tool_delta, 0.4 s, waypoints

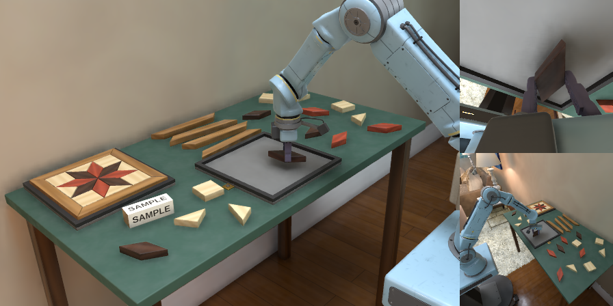R 128 609 1212, 0 100 0, 1 0 100, 39. Base. Camera 659, -2 44 90, 100 4 0

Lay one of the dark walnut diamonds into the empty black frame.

R500500520500500499490 B500500500
